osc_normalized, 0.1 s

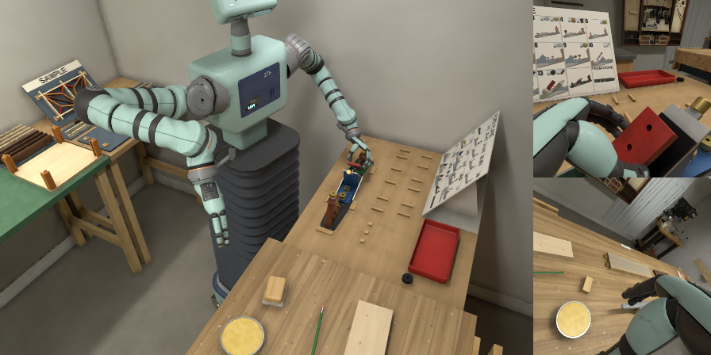R 397 -465 420, 0 0 -100, 87 -50 0, 81, tips 13 -10 103, 18 89 104, 3 90 105. L 273 313 84, 21 -70 -68, -97 -26 -2, 43, tips 13 -11 105, 20 -67 105, 5 -67 105. Base. Camera 935 -827 1081, -56 54 -63, 72 70 -5

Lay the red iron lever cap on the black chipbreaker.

[0.000, 0.000, 0.000, 0.000, 0.000, 0.000, -1.00, 0.000, 0.000, 0.000, 0.000, 0.000, 0.000, 0.000, 0.000, 0.000, 0.003, -0.009, -0.006, -0.012, 0.007, 0.014, 0.30, 0.000, 0.000, 0.000, 0.000, 0.000, 0.000, 0.000, 0.000, 0.000, 0.000, 0.000, 0.000]
